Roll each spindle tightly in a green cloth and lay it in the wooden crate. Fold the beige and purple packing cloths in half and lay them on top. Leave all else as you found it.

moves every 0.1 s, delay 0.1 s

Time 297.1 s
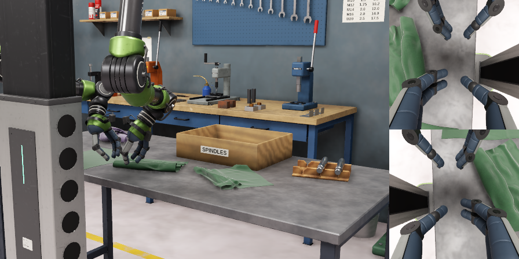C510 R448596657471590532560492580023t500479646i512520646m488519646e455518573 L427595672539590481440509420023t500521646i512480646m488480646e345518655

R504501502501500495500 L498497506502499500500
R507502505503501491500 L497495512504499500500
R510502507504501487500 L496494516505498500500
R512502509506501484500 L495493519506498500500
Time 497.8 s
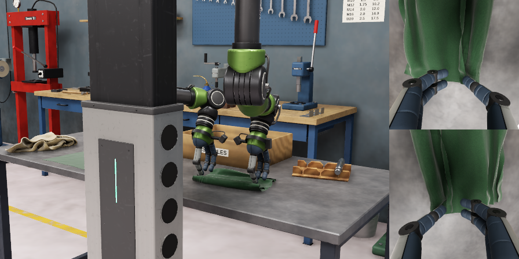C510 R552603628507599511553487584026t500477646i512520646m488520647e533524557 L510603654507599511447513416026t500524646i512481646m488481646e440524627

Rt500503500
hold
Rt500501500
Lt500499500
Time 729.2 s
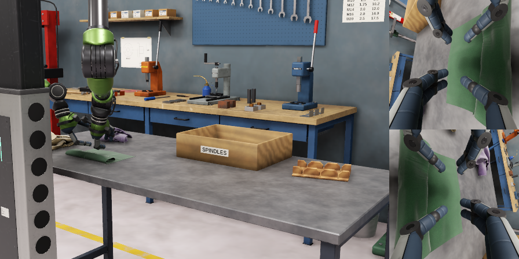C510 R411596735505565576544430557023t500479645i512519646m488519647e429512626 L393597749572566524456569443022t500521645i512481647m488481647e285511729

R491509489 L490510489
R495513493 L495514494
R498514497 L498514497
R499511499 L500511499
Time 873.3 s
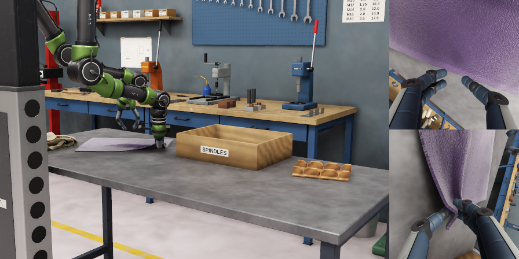C510 R464606769496571571496429571000t500492647i512506648m488506648e403523690 L425596826510598514402512487027t500523646i512478647m488478647e363511783

R482499512 B500483500
R481499513 B500482501
R481499512 B500482500
R482499512 B500482500
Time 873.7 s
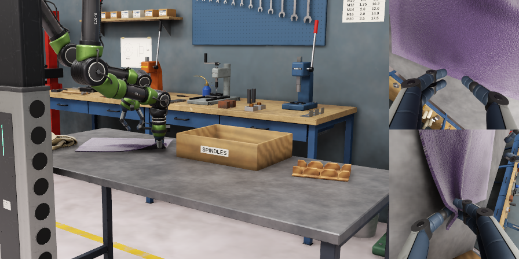C510 R464606769496571571496429571000t500492647i512506648m488506648e408523684 L430596822510598514402512487027t500523646i512478647m488478647e369511779

R481499512 B500482500
R481499513 B500482501
R481500513 B500482500
R481500513 B500482500
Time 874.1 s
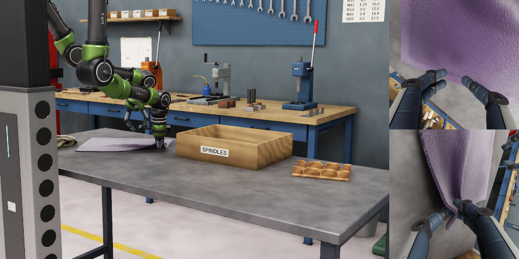C510 R464606769496571571496429571000t500492647i512506648m488506648e415523679 L436596817510598514402512486027t500523646i512478647m488478647e375511775

R482500512 B500482500
R482499512 B501483501
R482499512 B501483500
R482499512 B500484500
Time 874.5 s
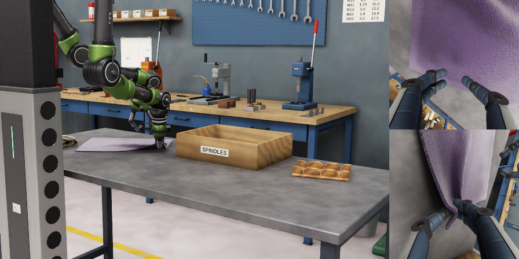C510 R464606769496571571496429571000t500492647i512506648m488506648e422523674 L442596813510598514402512486027t500523646i512478647m488478647e381511770

R483499512 B499484500
R484499511 L499499499 B500485501
R484499510 B500485500
R485500510 B500486500
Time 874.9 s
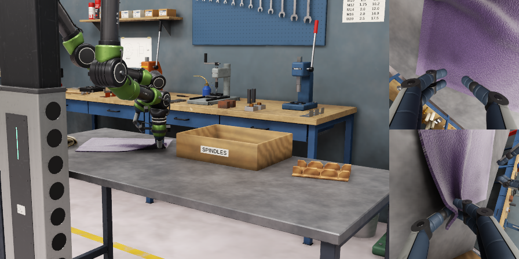C510 R464606769496571571496429571000t500492647i512506648m488506648e428523670 L447596809510598514402512486027t500523646i512478647m488478647e386511767

R487500509 B500487500
R488499509 B500489501
R488499508 B500490500
R488499508 B500490500
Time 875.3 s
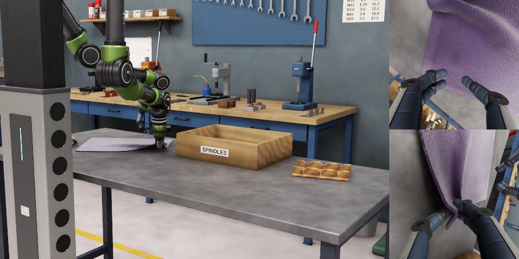C510 R464606769496571571495429571000t500492647i512506648m488506648e433523668 L452596806510598514402512486027t500523646i512478647m488478647e390511763

R489499506 B500491500
R491499505 B500493500
R493499504 B500494500
R494499504 B500495500
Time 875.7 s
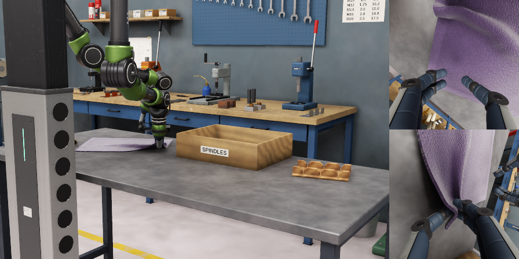C510 R464606769496571571495429570000t500492647i512506648m488506648e437523666 L454596804510598514402512486027t500523646i512478647m488478647e393511761

R495499503 B500496500
R496500502 B500498500
hold
hold
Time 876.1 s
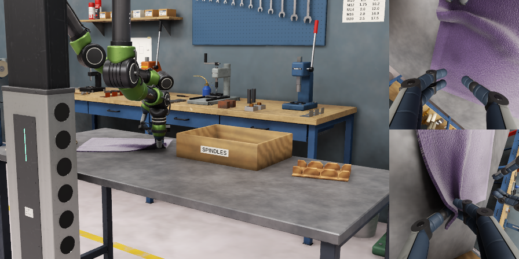C510 R464606769496571571496429570000t500492647i512506648m488506648e439523666 L456596803510598514402512486027t500523646i512478647m488478647e394511760

hold
hold
R499499499
hold
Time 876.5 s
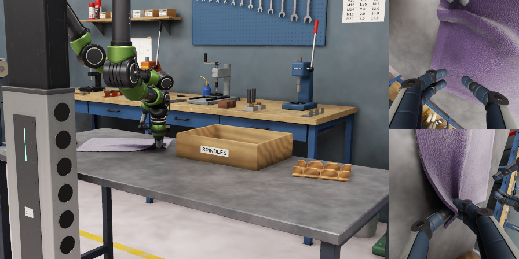C510 R463606769496571571495429570000t500492647i512506648m488506648e439523666 L456596803510598514402512486027t500523646i512478647m488478647e394511760

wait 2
L500501498
L501504497499500501500
L504507495498500502500
L506509494496500502500
